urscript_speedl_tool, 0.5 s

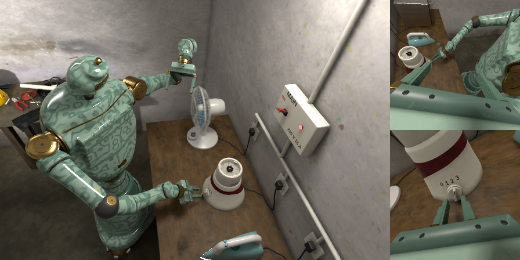R 83 1127 624, 76 58 30, 25 16 -95, 28. L -34 692 926, -15 63 -76, -97 3 22, 110. Camera 1196, 4 72 69, 100 -6 0

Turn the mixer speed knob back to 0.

speedl(in_tool([0.002, 0.000, 0.055, -0.01, 0.02, 0.09]), a=5) # right
rq_move(190) # right
speedl(in_tool([0.000, 0.000, 0.000, 0.00, 0.00, 0.00]), a=5) # left
rq_move(0) # left
